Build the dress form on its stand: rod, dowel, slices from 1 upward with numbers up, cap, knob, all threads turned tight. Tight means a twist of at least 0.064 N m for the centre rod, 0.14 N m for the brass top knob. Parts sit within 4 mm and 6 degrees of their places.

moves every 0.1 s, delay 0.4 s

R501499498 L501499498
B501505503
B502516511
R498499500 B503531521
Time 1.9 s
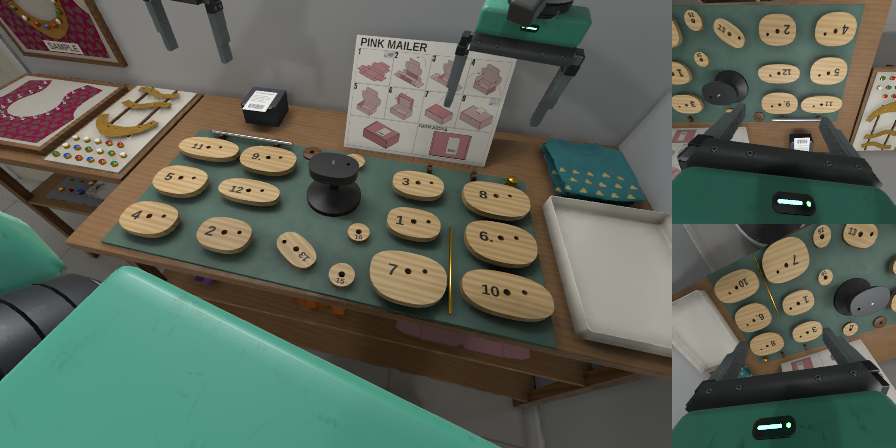C552 R558562351500600499409500542110e619518281 L441557391501600500409500542110e377521325 E525552

B504543530
L492502502 B505551535
B505554537
R500499498 B504549534
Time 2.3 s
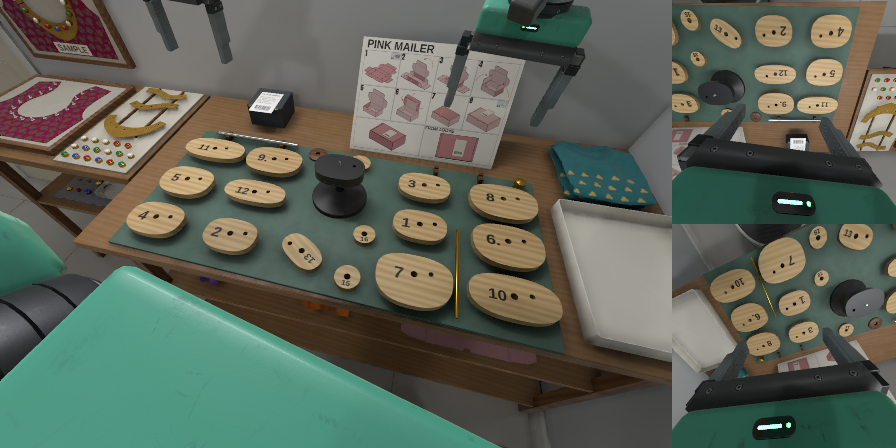C552 R557562351499600500409500542110e618518280 L441556391500600501409500542110e377521327 E525552

B503541529
B503528520
B502513510
hold
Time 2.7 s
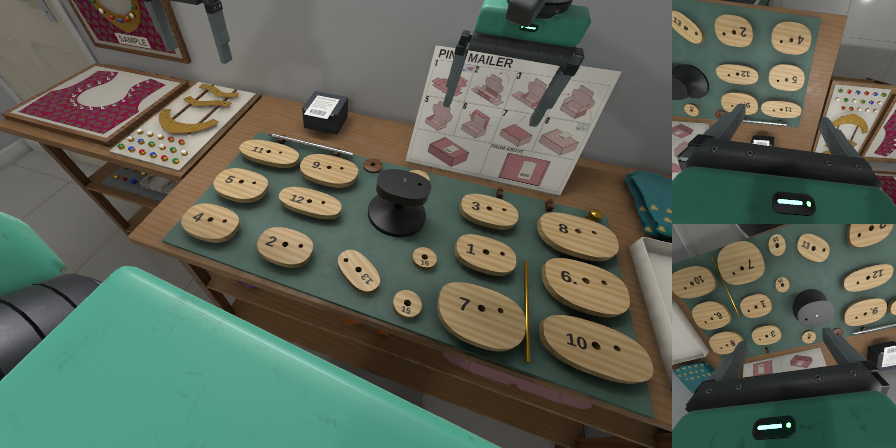C552 R558562351501600499409501542110e623518277 L441557391501600500409501542110e381521325 E525552

hold
hold
hold
hold
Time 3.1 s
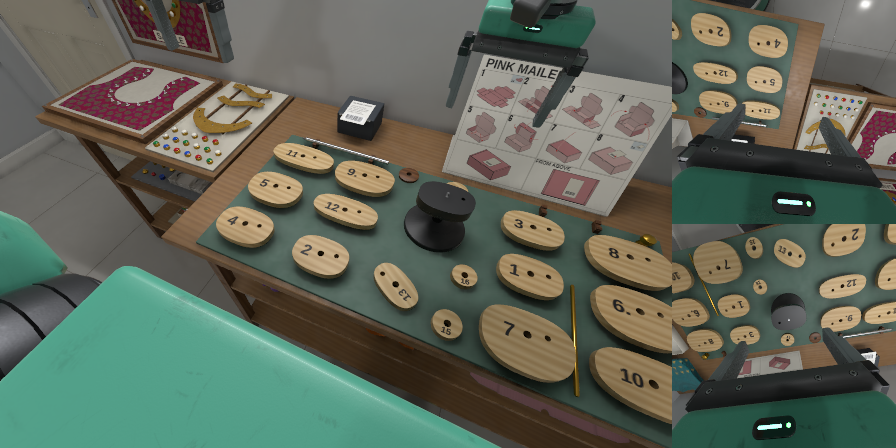C552 R559562350501600499409501542110e621518280 L442557390501600500409501542110e379520325 E525552

hold
hold
hold
hold
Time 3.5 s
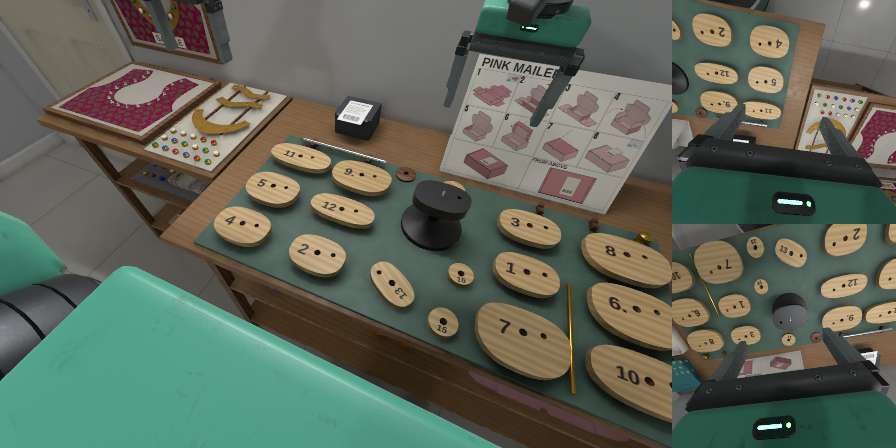C552 R557562351500600499409501542110e619518281 L441557391501600500409501542110e377521325 E525552

E499500
E486495
E459486
E430477
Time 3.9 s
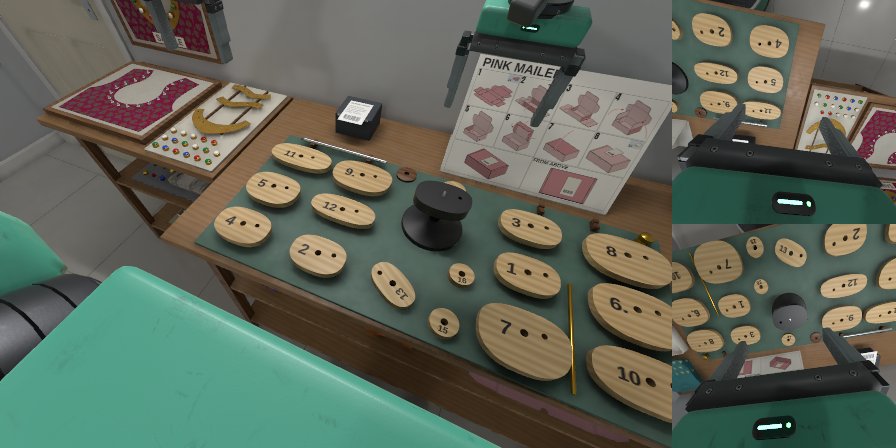C552 R558562351500600499409500542110e619518281 L441556391501600500409500542110e377521325 E525552

E414472
E421475
E448483
hold
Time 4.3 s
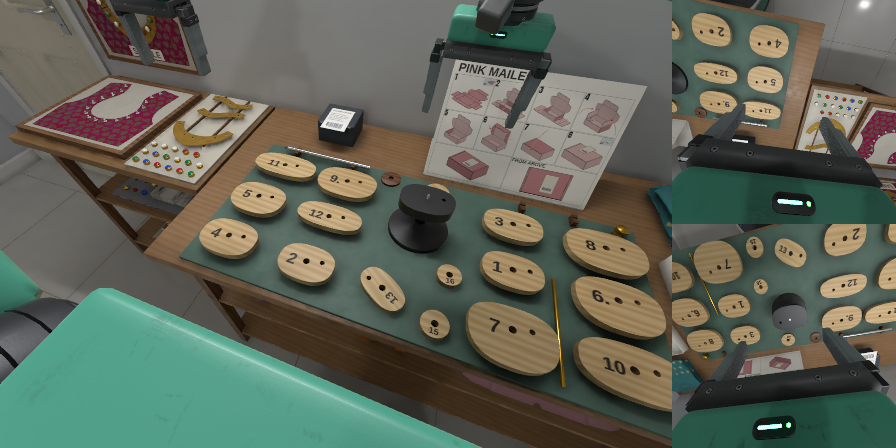C550 R546563355500600499406501533110e613519292 L426557384501600500406501533110e368521312 E519550

hold
hold
hold
hold
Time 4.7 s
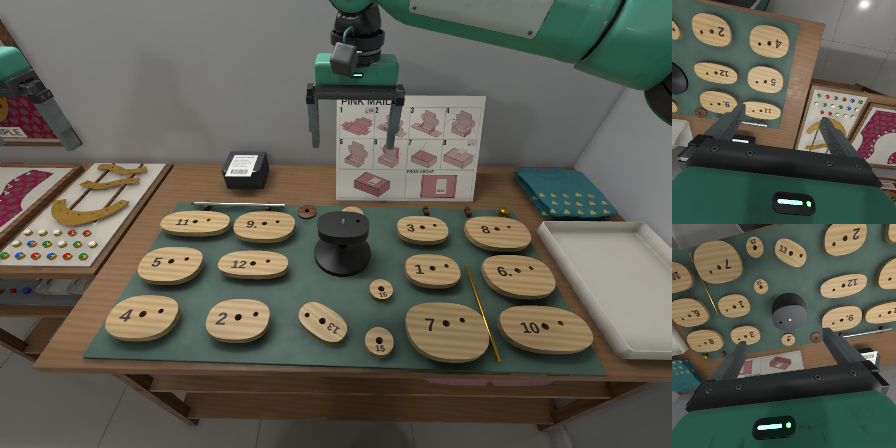C544 R506565362501600499400501503110e590520322 L383559352501600500400501503110e350523267 E501544

hold
R514505499500500500460 L507508507500495500460
R529512499500500500460 L514517517500490500460e507502522
R542518500500500501460 L522525525500486500460
R548520500501500501460 L525529530500483500460
R549521499501499500462e539514487 L525531531500482500468e515504536
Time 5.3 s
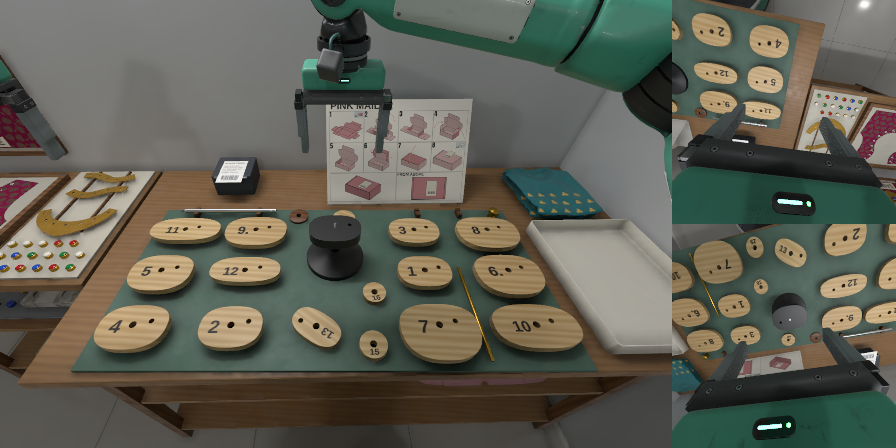C544 R504565362501600499400501501110e588520324 L381559350501600500400501501110e350523264 E500544

R546520498e536512486 L525532531500482500500e517507538
R536516498e528512488 L524533531500481500500
R527511499e520510491 L524532531500481500500
R516506499e511506495 L523532530500482500500
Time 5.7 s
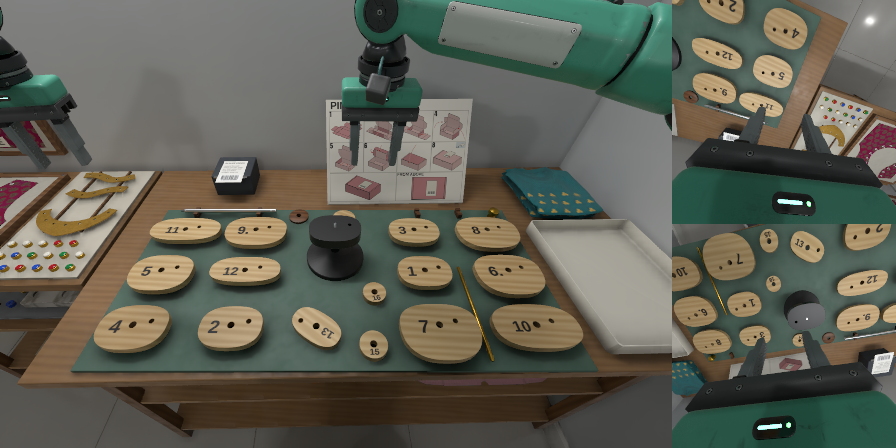C544 R520572362500600500400500501043e603526320 L389570361501600500402501480042e354523274 E500544

R508502499 L523532529500482500500
L521531529501482500500
R501499499 L521530528501482500500
L520529527501482500500
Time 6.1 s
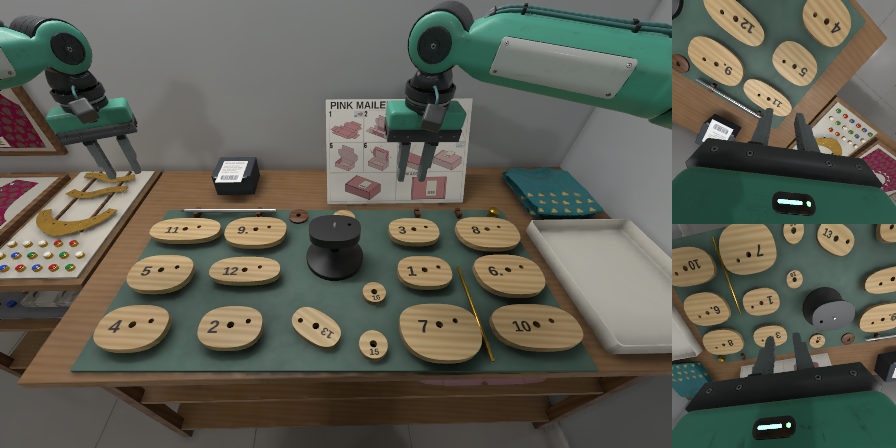C544 R536580362500600500400500500026e616531315 L399584375501600499411500453032e362525290 E500544

L520529526501482501500e525522530
L519528525501482501500e525523528
L517527523500482500500e527519525
L516526522501481500500e528518524
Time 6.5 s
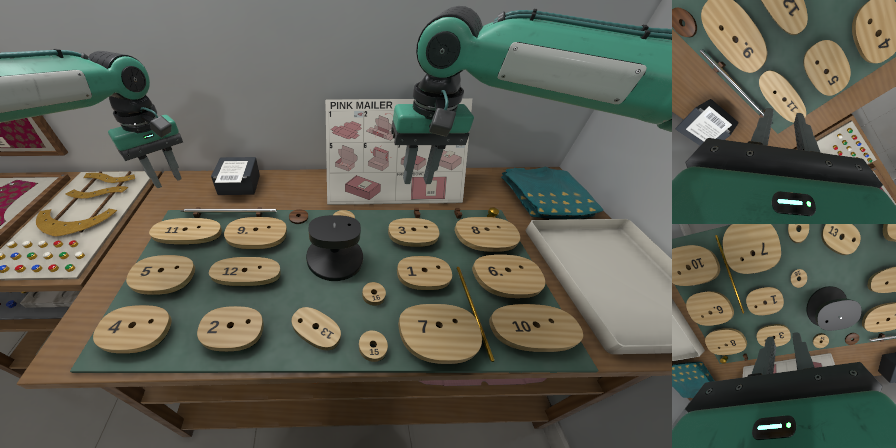C544 R538581362500600500400500500026e618531314 L409599388501600499428500431032e372529304 E500544

L515526520501482501500e528518521
L514525518501482501500
L512524516501482501500
L509523512501482500500
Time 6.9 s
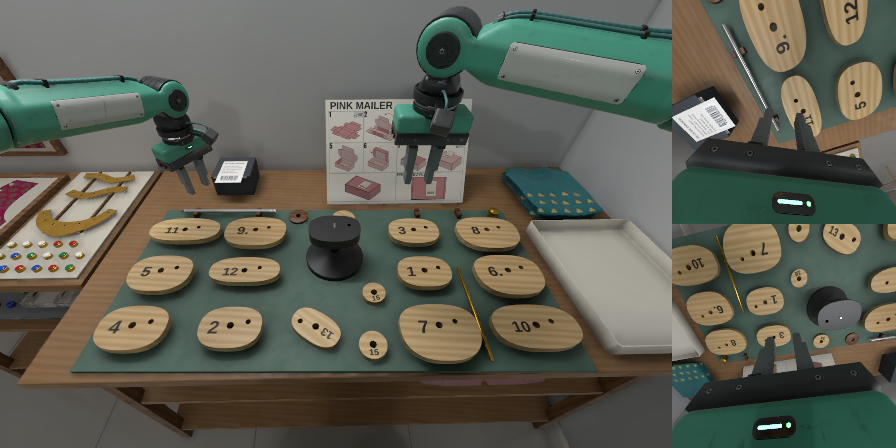C544 R538581362500600500400500500026e618531314 L417612400501600499450499414032e383537316 E500544

L507522509501483500500
L505516505501486500500
L503511501500490500500
L501506500500495500500
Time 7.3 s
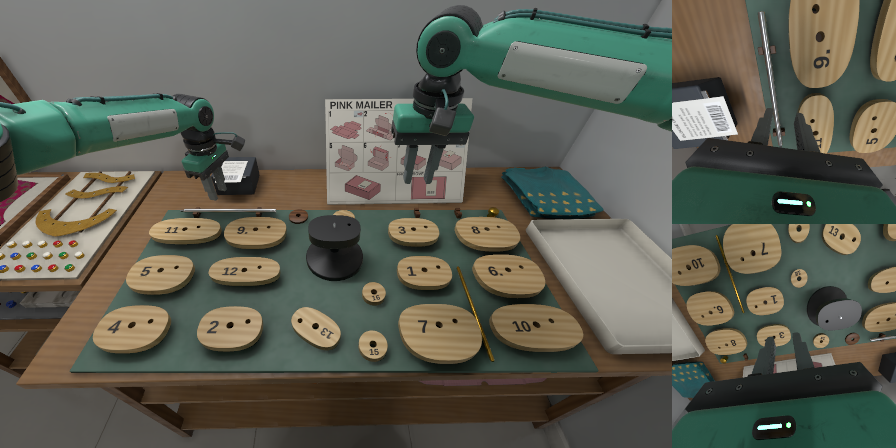C544 R538580361500600500400500500026e618531313 L423624409500600499476499403032e394544323 E500544

L500502499501498500500
hold
L500499499
L500499499
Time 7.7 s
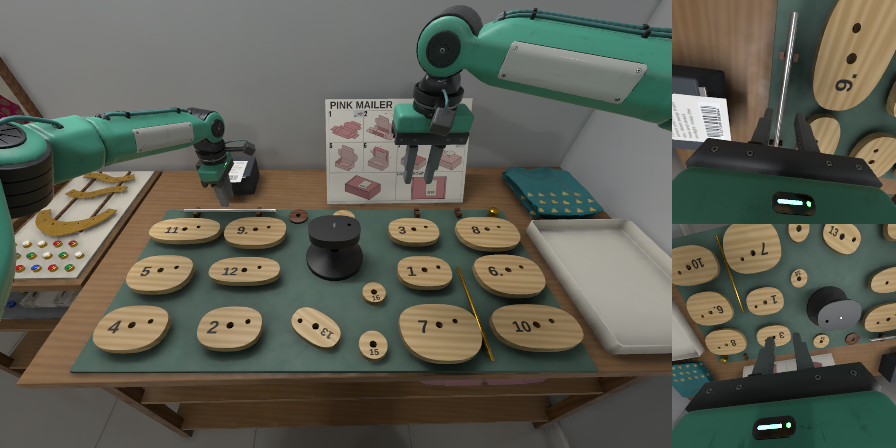C544 R538580361500600500400500500026e618531313 L425631412500600500496500400032e398550326 E500544

hold
hold
hold
R500498498 L500498498
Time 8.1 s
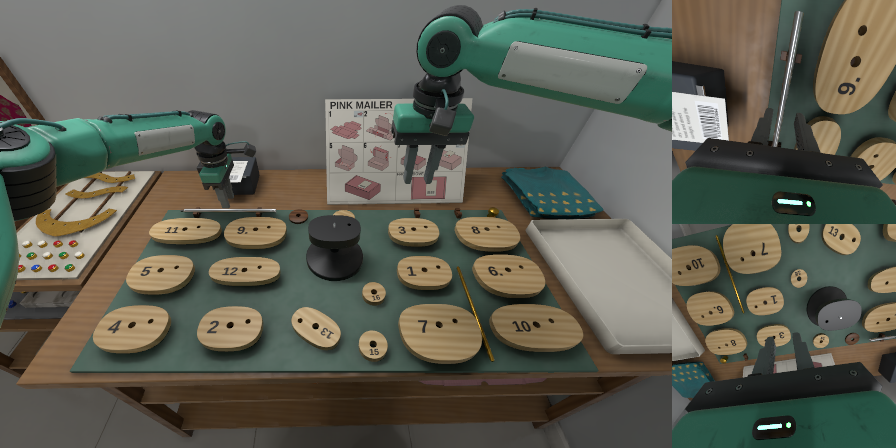C544 R538580361500600500400500500026e618531314 L425633412500600500499500400032e398550326 E500544

L500497497
R500499498
R500499498
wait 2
L498508501e509507505
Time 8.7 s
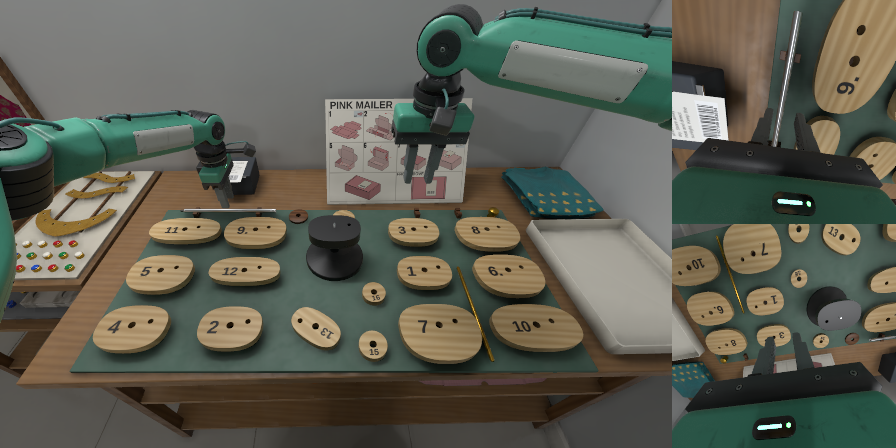C544 R538580361500600500400500500026e618531313 L425632412500600500499500400032e398550326 E500544

L496517503
L497521503
L499520501
L500514499
L500509498
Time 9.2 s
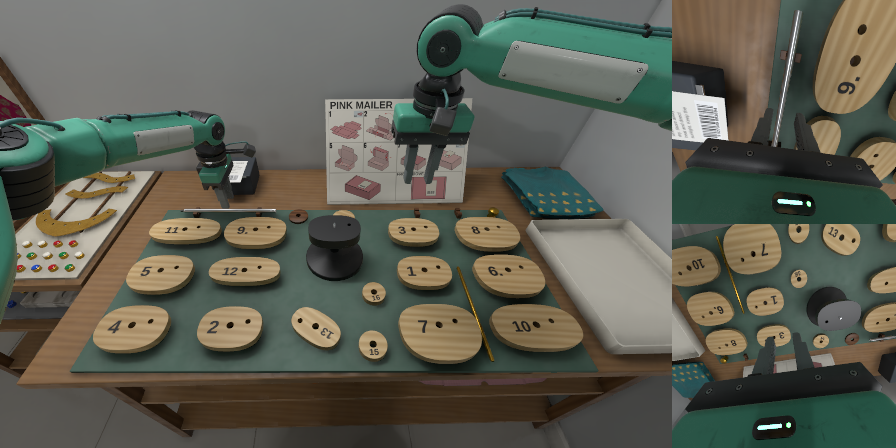C544 R538580361500600500400500500026e618531314 L425634412500600500499500400032e399550326 E500544

L500504499
hold
hold
L500498498500500500468
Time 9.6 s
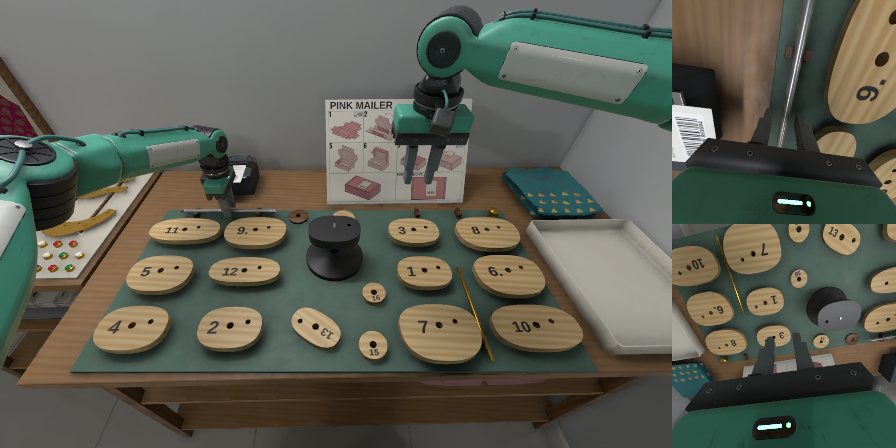C544 R538580361500600500400500500026e618531313 L424643413500600500499500400032e401556327 E500544

hold
hold
hold
hold
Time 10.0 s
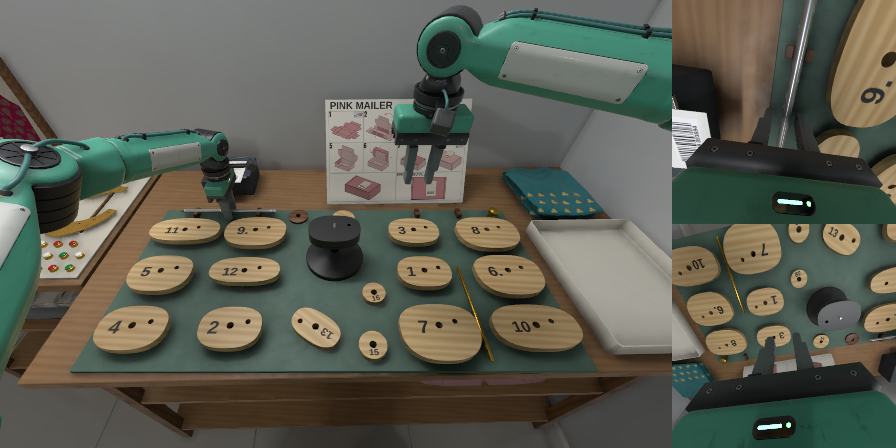C544 R538580361500600500400500500026e618531313 L424644413500600500499500400032e401558328 E500544

hold
L500486499
L500473500
L500471499e502485500
L501477499502502501500e500488499
L501481500506506502500e494488497
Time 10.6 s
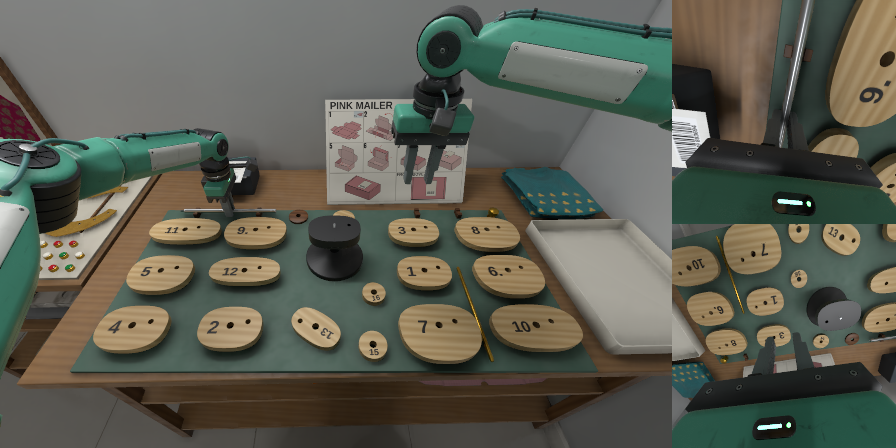C544 R538580361500600500400500500026e618531313 L424644413500600500499500400011e401557328 E500544

L501483501509510502500e490485494
L501483502511512503500
L503482502512514503500
L505482502512514502500
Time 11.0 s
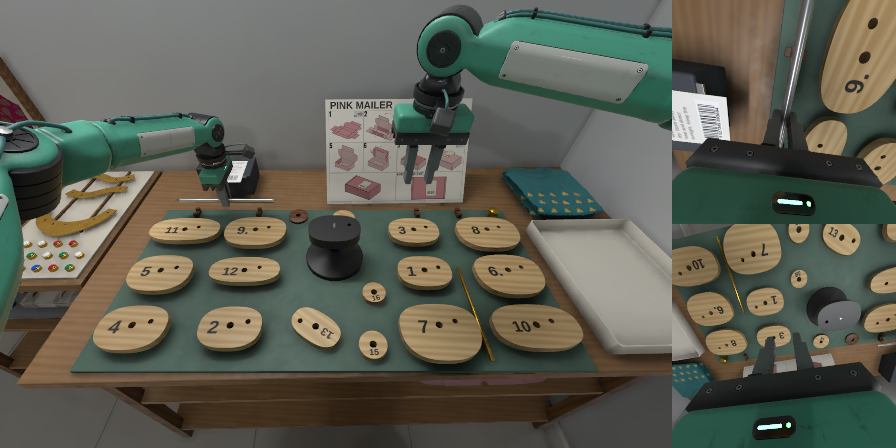C544 R538580361500600500400500500026e618531313 L424633413500600501498501400011e399550327 E500544

L507483502512514502500e484499491
L508483502512515502500
L508484501511515502500
L509482501511515502500
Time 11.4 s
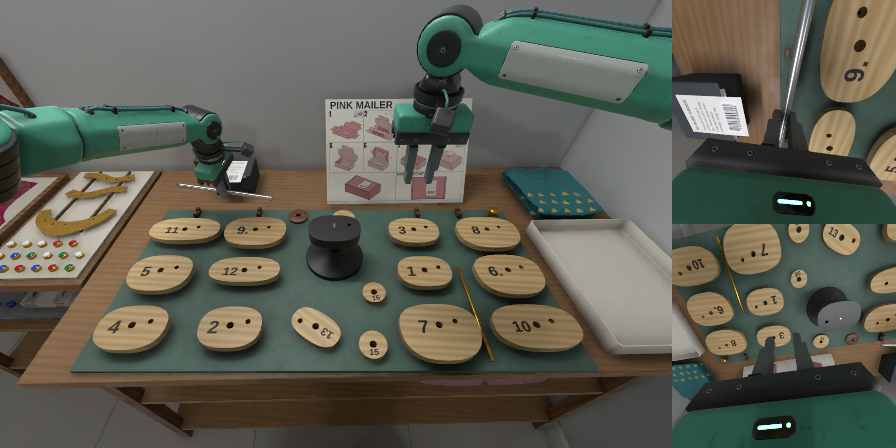C544 R538580361500600500400500500026e618531313 L424626415497598518480517403011e393543322 E500544

L511482501511515501500
L512483500511515501500
L513484499511515501500
L514484499511515500500
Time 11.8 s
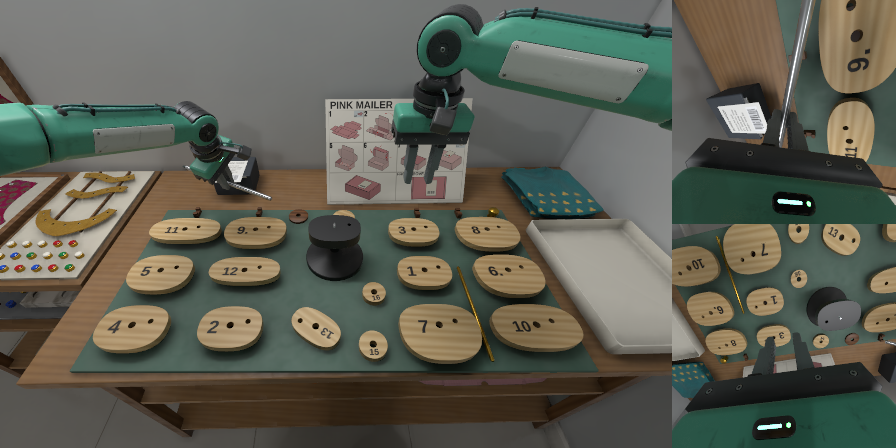C544 R538580361500600500400500500026e618531313 L428619416500594535458532415011e385540318 E500544

L515484498511515500500e492497493
L516483497511515500500
L517483496511515500500
L517484495511515500500
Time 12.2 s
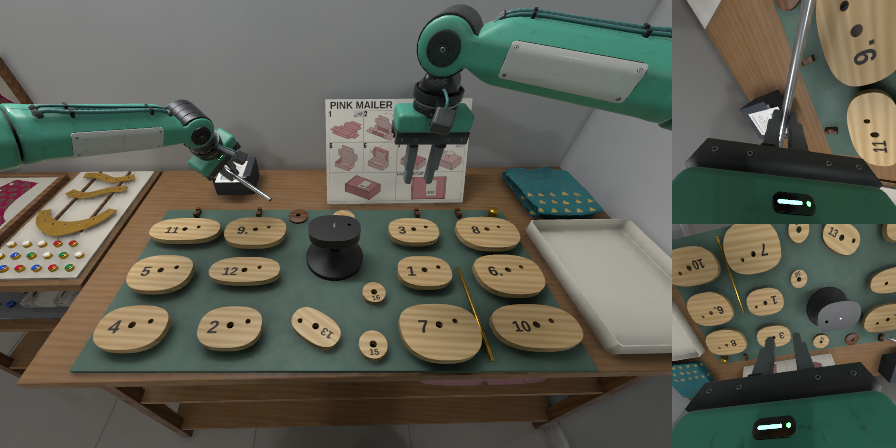C544 R538580361500600500400500500026e618531313 L433612416508586550440544433011e380538314 E500544

L517484494511516499500
L518484493511515499500
L519484492512515499500
L520483491512515499500e494502495
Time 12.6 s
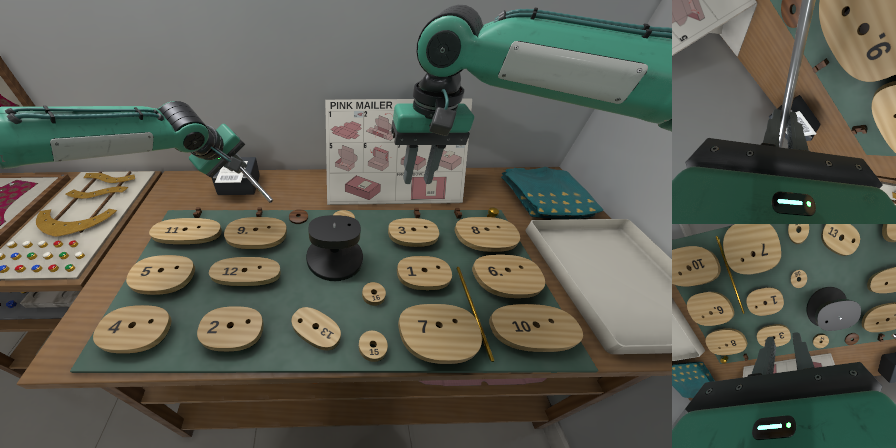C544 R538580361500600500400500500026e618531314 L439606416519578559428552454011e376537310 E500544

L520484490512514498500e495502496
L521484489512514498500
L521484487513514499500
L522485486513514499500
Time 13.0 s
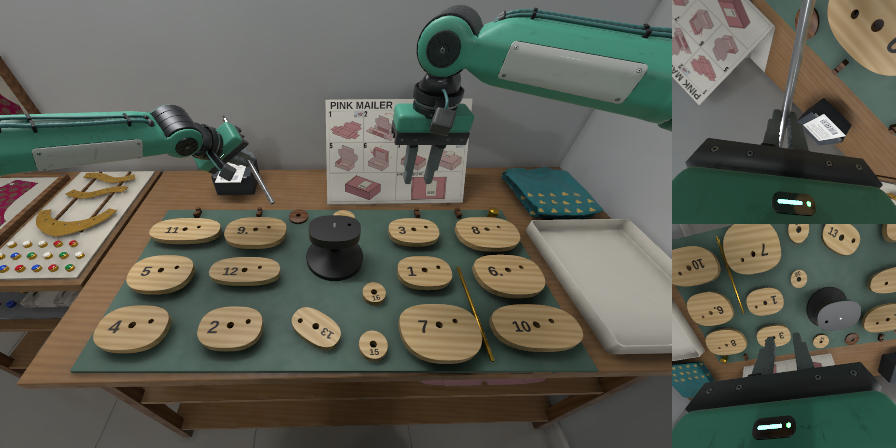C544 R538580361500600500400500500026e618531314 L448599413536566566420558485011e371539307 E500544

L523485484513513498500
L524485483514513498500
L525485482514513499500
L526486480515512499500
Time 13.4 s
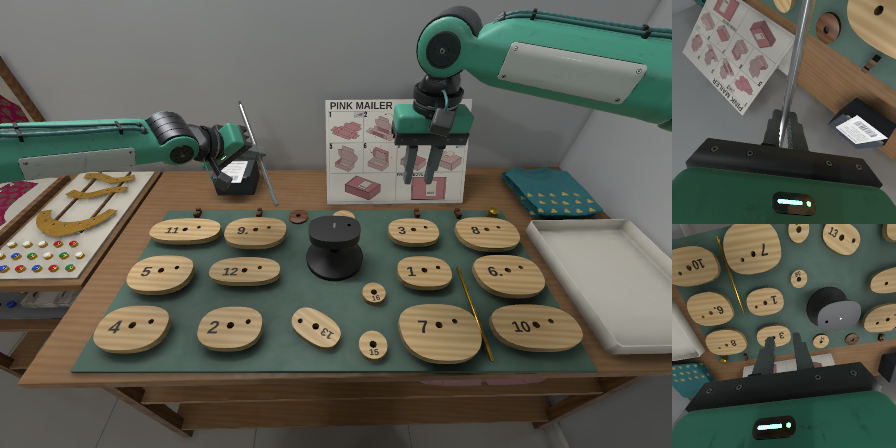C544 R538580361500600500400500500026e618531314 L457592409552552568421560514011e368540304 E500544

L526487479515511499500
L526489478515511499500
L527489477516510499500
L528490476517509499500
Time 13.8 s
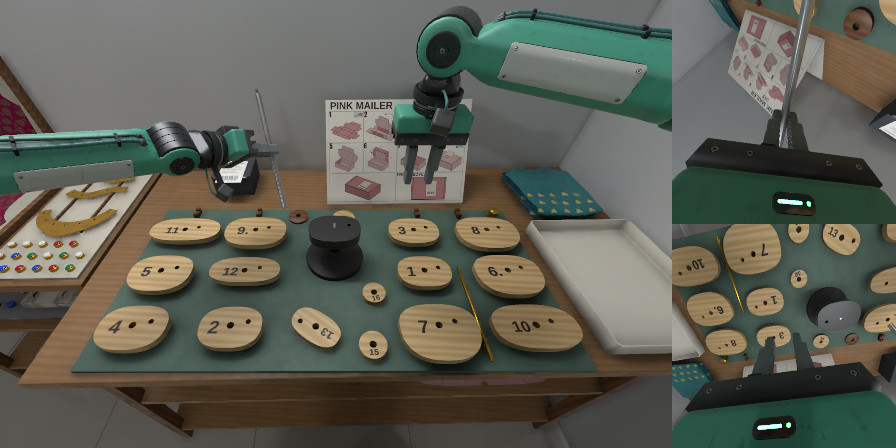C544 R538580361500600500400500500026e618531314 L467586402566537565428555542011e366543303 E500544

L528491475517509500500
L529492475517508501500
L530493475518507502500
L530496474518506502500
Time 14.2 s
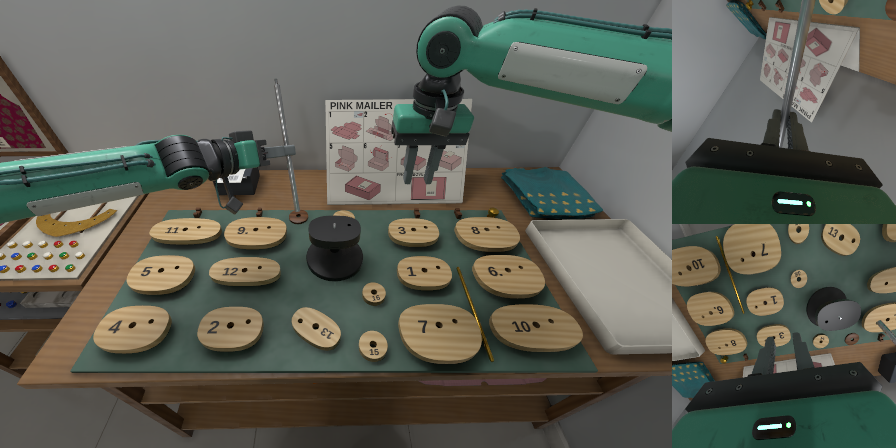C544 R538580361500600500400500500026e618531314 L478581393577522560437543565011e364557302 E500544

L528498475517505502500
L523499480514503502500
L517500486509502502500
L510500491505502502500
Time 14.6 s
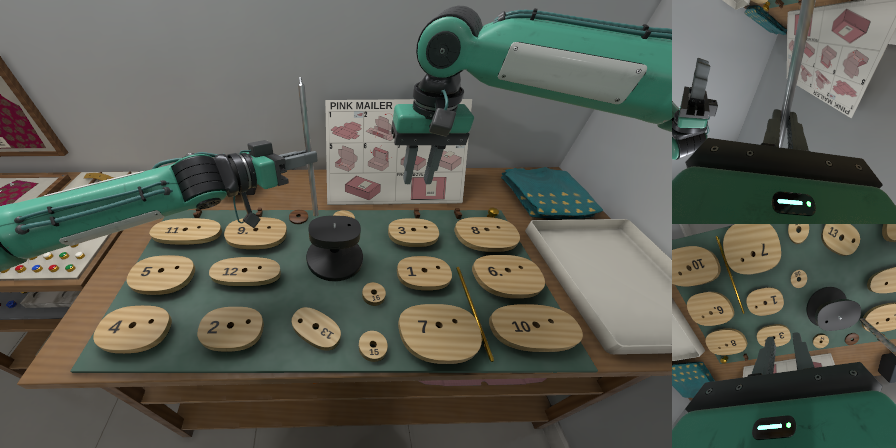C544 R538580361500600500400500500026e618531314 L491578383584508554445522581011e366574303 E500544

L505499495503501501500
hold
hold
hold
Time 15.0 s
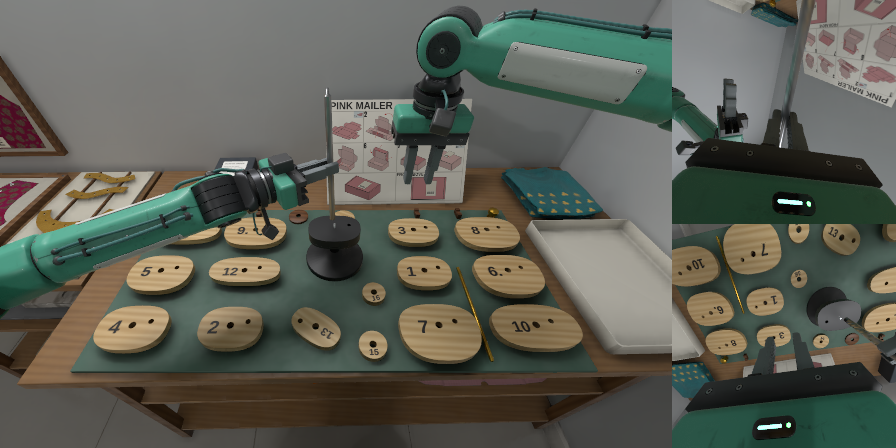C544 R538580361500600500400500500026e618531314 L501578374586500551449503586011e371587304 E500544

hold
hold
L500500499
hold
hold
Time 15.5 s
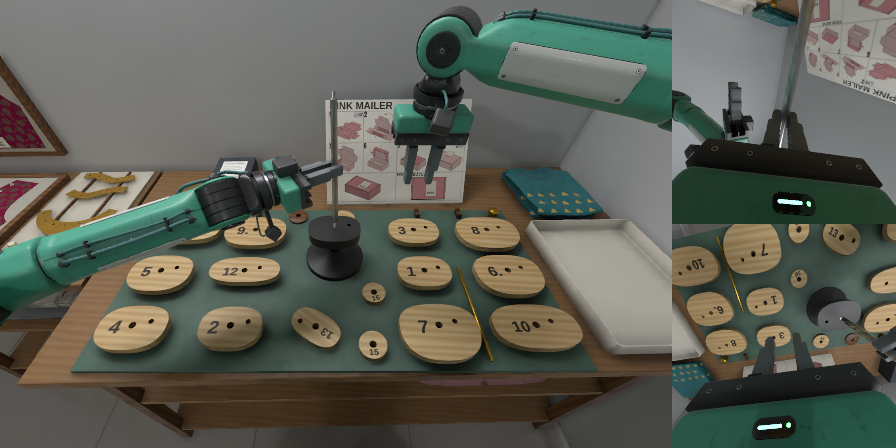C544 R538580361500600500400500500026e618531314 L502578373587500550450500587011e372588304 E500544

hold
L500503500501500500500
L500507501501500501500
L500508500501500501500
L500507499
L500506499
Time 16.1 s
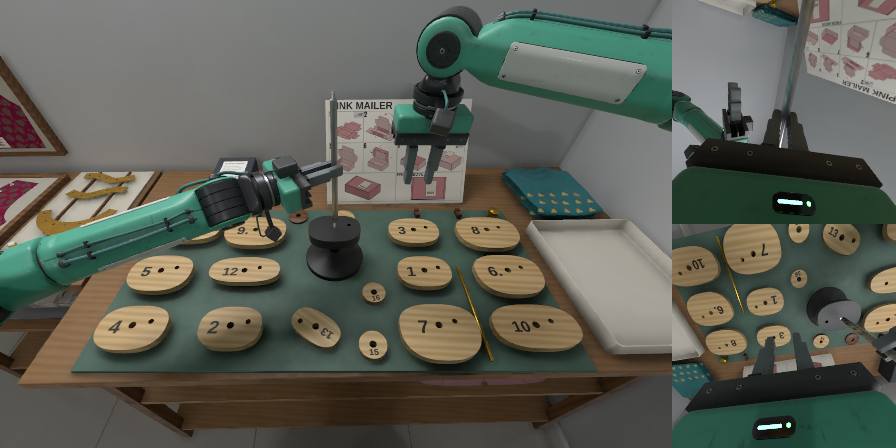C544 R538580361500600500400500500026e618531314 L502579373587500550450500587011e372588304 E500544

L500505499
L500505499
L500505499
L500503499
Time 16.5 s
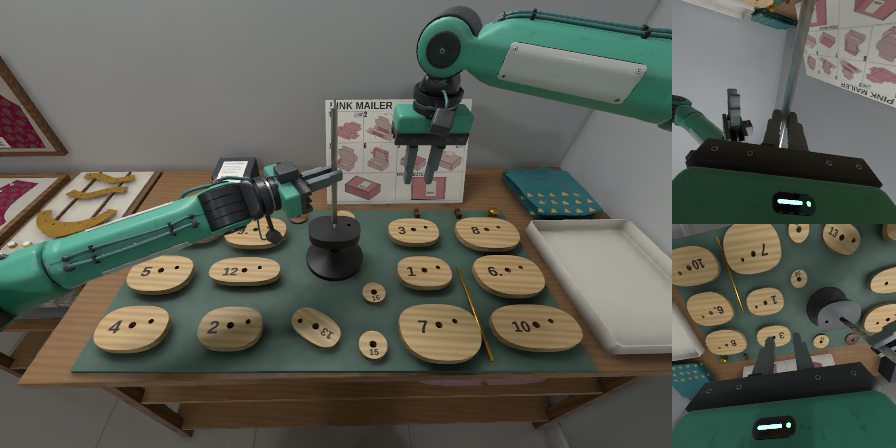C544 R538581361500600500400500500026e618531314 L502582374587500550450499587011e372590303 E500544

hold
hold
R508510494 L500502499500500500519
R517521488
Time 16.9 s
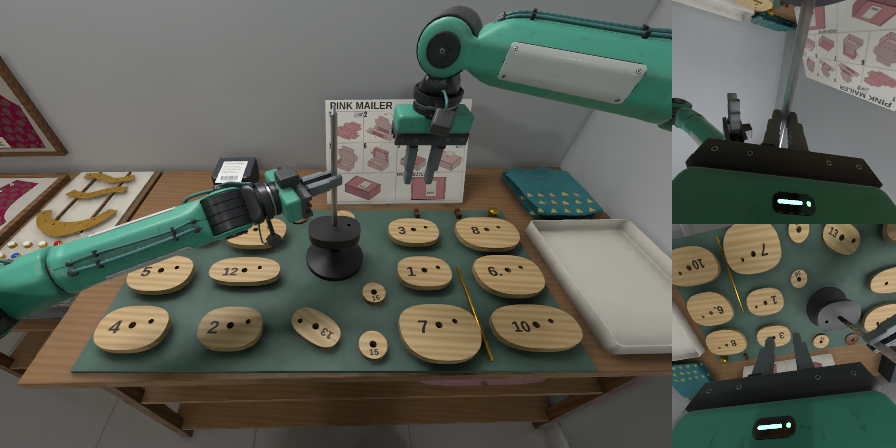C544 R538580361500600500400500500026e618531314 L502585374587500550450499587011e373592303 E500544

R524530483500500501500 L499500498
R528535481 L497498496
R530538480e527519481 L487499491
R530539481e527519479 L478499486
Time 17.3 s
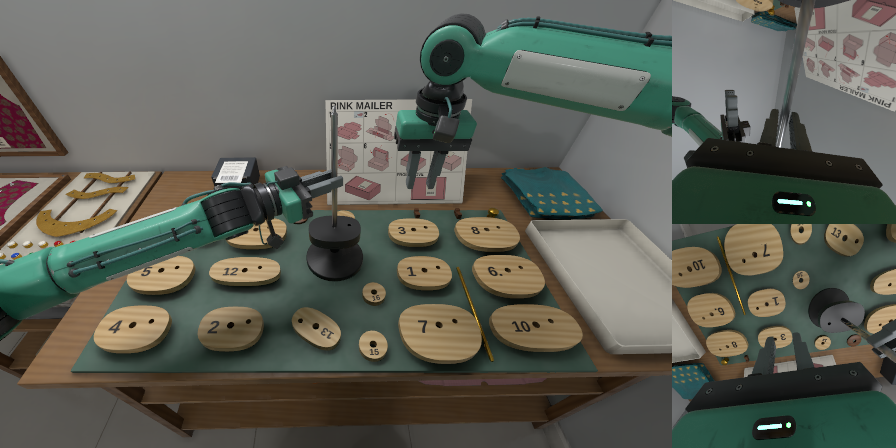C544 R540584360500600500400500500026e620532313 L502585374587500550450499587027e373592303 E500544

R528539481e525520479 L477497487498499499500
R528540482499500500500e523520479 L481494492496497499500
R529541483e522520478 L487490500492494498500
R529540483500500500500e519519478 L491486505489491496500
